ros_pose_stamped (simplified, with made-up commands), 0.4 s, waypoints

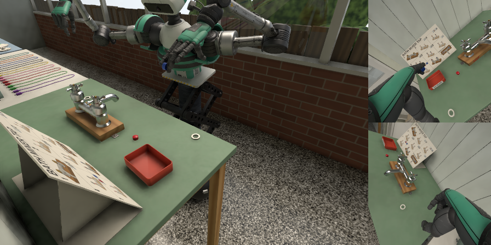R 465 -322 1163, -1 0 -100, 85 53 0, 18, tips 15 24 124, 15 70 125, 6 44 74, -10 40 66, -21 39 59. L 411 366 1124, 11 -5 -99, -98 13 -11, 96, tips 14 36 106, 28 -137 105, 5 -124 122, -13 -131 105, -31 -125 83. Base. Camera 942 839 1380, -61 -56 -56, -66 75 -4
right_pose: {position: {x: 0.4645, y: -0.3219, z: 1.1628}, orientation: {x: -0.484, y: -0.875, z: 0.001, w: 0.003}}
right_gripper: {position: 0.0182}
right_thumb: {thumb_x: 0.0150, thumb_y: 0.0236, thumb_z: 0.1242}
right_index: {index_x: 0.0150, index_y: 0.0700, index_z: 0.1255}
right_middle: {middle_x: 0.0060, middle_y: 0.0435, middle_z: 0.0743}
right_ring: {ring_x: -0.0100, ring_y: 0.0404, ring_z: 0.0661}
right_little: {little_x: -0.0212, little_y: 0.0388, little_z: 0.0594}
left_pose: {position: {x: 0.4108, y: 0.3656, z: 1.1244}, orientation: {x: -0.656, y: 0.752, z: -0.054, w: 0.025}}
left_gripper: {position: 0.0960}
left_thumb: {thumb_x: 0.0138, thumb_y: 0.0362, thumb_z: 0.1061}
left_index: {index_x: 0.0281, index_y: -0.1368, index_z: 0.1046}
left_middle: {middle_x: 0.0050, middle_y: -0.1242, middle_z: 0.1219}
left_ring: {ring_x: -0.0128, ring_y: -0.1312, ring_z: 0.1047}
left_little: {little_x: -0.0310, little_y: -0.1251, little_z: 0.0831}
base: {forward: 0.0000, left: 0.0000, turn_left: 0.000}

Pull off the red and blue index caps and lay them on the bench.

right_pose: {position: {x: 0.4646, y: -0.3217, z: 1.1632}, orientation: {x: -0.482, y: -0.876, z: 0.001, w: 0.002}}
right_gripper: {position: 0.0177}
right_index: {index_x: 0.0146, index_y: 0.0703, index_z: 0.1255}
right_middle: {middle_x: 0.0060, middle_y: 0.0434, middle_z: 0.0742}
right_ring: {ring_x: -0.0101, ring_y: 0.0403, ring_z: 0.0656}
right_little: {little_x: -0.0209, little_y: 0.0388, little_z: 0.0594}
left_pose: {position: {x: 0.4063, y: 0.2777, z: 1.1266}, orientation: {x: -0.679, y: 0.733, z: -0.016, w: -0.050}}
left_thumb: {thumb_x: 0.0138, thumb_y: 0.0363, thumb_z: 0.1060}
left_index: {index_x: 0.0242, index_y: -0.1357, index_z: 0.1043}
left_middle: {middle_x: 0.0082, middle_y: -0.1275, middle_z: 0.1203}
left_little: {little_x: -0.0317, little_y: -0.1253, little_z: 0.0834}
base: {forward: 0.0002, left: -0.0004, turn_left: 0.000}
